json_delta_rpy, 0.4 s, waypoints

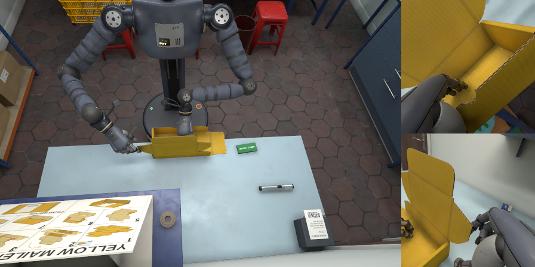R 556 -167 143, -6 49 -87, 91 39 15, 30, tips 15 16 124, 15 78 125, 6 43 74, -10 41 66, -22 39 60. L 466 34 8, 11 4 -99, -99 13 -11, 96, tips 16 12 123, 21 -105 124, 4 -110 124, -13 -107 122, -28 -104 102. Base. Camera 985 15 1071, -45 9 -89, 9 99 6

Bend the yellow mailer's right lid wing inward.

{"right": {"position": {"x": -51.2, "y": 9.0, "z": -3.3}, "rotation": {"roll": -1.2, "pitch": -0.3, "yaw": -2.3}, "thumb": {"thumb_x": 0.3, "thumb_y": -0.4, "thumb_z": 0.1}, "index": {"index_x": 0.0, "index_y": 0.9, "index_z": 0.0}, "middle": {"middle_x": 0.0, "middle_y": -0.2, "middle_z": -0.2}, "ring": {"ring_x": 0.0, "ring_y": 0.1, "ring_z": -0.4}, "little": {"little_x": 0.6, "little_y": 1.0, "little_z": -0.7}}, "left": {"position": {"x": -3.5, "y": 2.2, "z": -9.4}, "rotation": {"roll": 0.4, "pitch": 2.5, "yaw": 0.1}, "grip": 0.90, "thumb": {"thumb_x": 0.0, "thumb_y": -4.0, "thumb_z": 1.0}, "index": {"index_x": 0.1, "index_y": -0.3, "index_z": -0.1}, "middle": {"middle_x": 0.5, "middle_y": 21.7, "middle_z": 3.1}}}
